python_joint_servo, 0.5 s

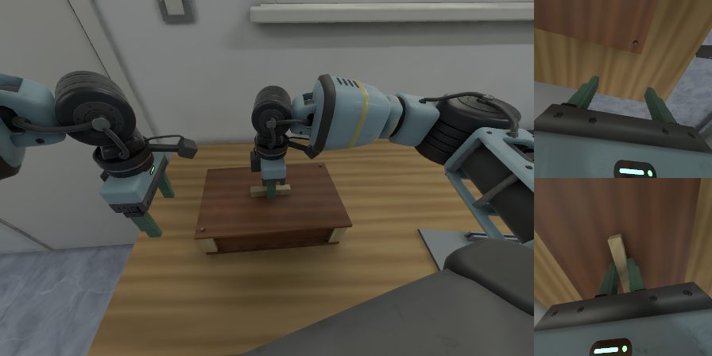R joints 117 34 -89 102 -88 91 -8, 493 -134 116, 0 0 -100, -97 23 1, 18. L joints 144 26 -113 106 -68 76 148, 462 103 171, 0 1 -100, -97 23 0, 81. Torso joints 416. Base. Head -18 45. Camera 186 -25 485, 67 -22 -71, -31 -95 0
right.servo_j([2.042, 0.585, -1.555, 1.785, -1.540, 1.592, -0.142])
right.gripper.move(0.018)
left.servo_j([2.519, 0.461, -1.971, 1.849, -1.181, 1.321, 2.586])
left.gripper.move(0.081)
torso.move(0.416)
base.move(0.000, 0.000, 0.000)
head.move(-0.315, 0.788)

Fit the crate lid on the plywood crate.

right.servo_j([2.030, 0.585, -1.560, 1.782, -1.552, 1.583, -0.145])
right.gripper.move(0.000)
left.servo_j([2.518, 0.460, -1.971, 1.848, -1.181, 1.321, 2.586])
